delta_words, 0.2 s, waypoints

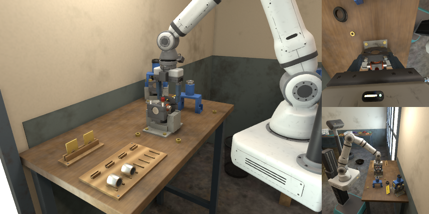R 25 288 859, 0 100 0, 84 0 -54, 75. Base. Camera 407, -1 36 93, 100 2 0

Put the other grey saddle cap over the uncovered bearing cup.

R down 6 tipaway 0 open 11 B500500500
